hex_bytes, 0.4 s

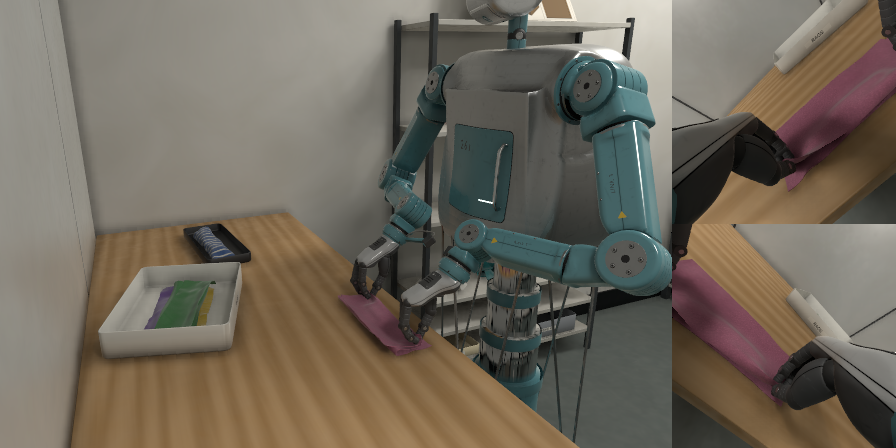R 73 514 1144, -7 100 -2, -94 -7 -35, 0, tips 16 42 123, 21 56 124, 4 57 124. L 151 512 931, -7 100 -3, 93 7 35, 0, tips 14 -42 123, 19 -56 125, 4 -54 124. Base. Camera 532, -1 29 96, 100 2 0

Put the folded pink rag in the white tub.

8048457777DB810801FFF8058197F98008008007FC7F47F97FD7BC78381A80A7FFFFF7FF7F37F6800800800800800800800800800
